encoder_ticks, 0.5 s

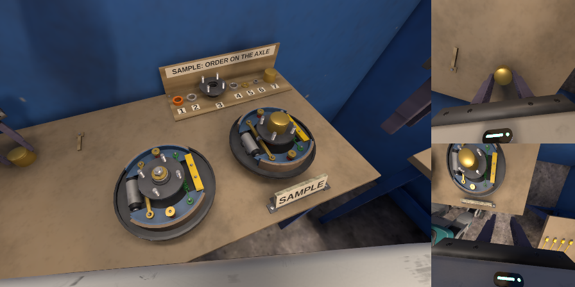R joints 122 79 -101 115 104 -106 21, 360 -380 238, 0 0 -100, 30 -96 0, 41. L joints 85 66 -98 60 94 -78 -139, 486 562 39, 0 0 -100, -73 68 0, 52. Torso joints 368. Base. Head -4 54. Camera 143 -5 507, 58 -4 -81, -7 -100 0
3433,2942,900,3356,3236,848,2283,41,3014,2793,938,2736,3122,1155,472,52,368,0,0,2048,2000,2666

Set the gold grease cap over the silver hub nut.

3434,2942,900,3356,3237,846,2282,41,3050,2809,927,2774,3117,1132,497,41,367,0,0,2048,2000,2665
